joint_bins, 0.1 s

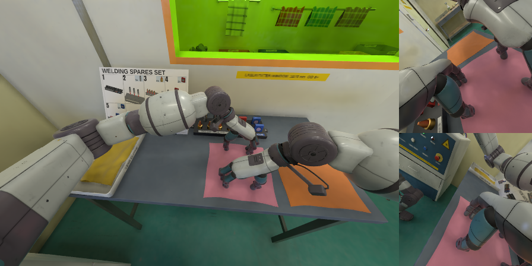R joints 104 67 -84 138 88 -52 -21, 464 -119 21, 1 0 -100, 6 100 0, 72, tips 22 12 153, 30 104 155, 6 104 155. L joints 100 27 -73 106 83 -66 -20, 625 -129 21, 1 0 -100, 5 100 0, 72, tips 21 -11 153, 30 -104 154, 6 -104 154. Torso joints 333. Base. Head 5 45. Camera 245 7 485, 70 6 -71, 9 -100 0

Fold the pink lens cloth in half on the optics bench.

128 128 128 128 128 128 128 155 128 128 128 128 128 128 128 128 128 128 128 128 128 128 128 128 155 128 128 128 128 128 128 128 127 128 128 128 128 128 128 128
